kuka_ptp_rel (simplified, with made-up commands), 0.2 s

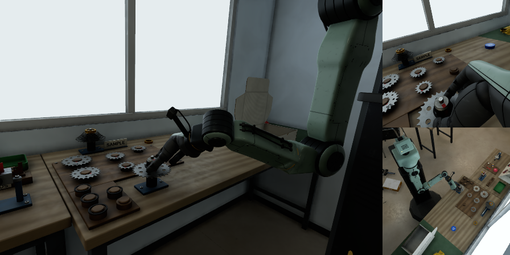R joints -88 -6 117 -49 -86 119, 273 438 71, 27 64 -72, 92 -40 -1, 25, tips 20 25 149, 20 84 151, 8 53 82, -14 49 73. Torso joints 642. Base. Camera -327 555 331, 91 -35 -23, -34 -94 6

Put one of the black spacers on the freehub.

GRIP(26.0)
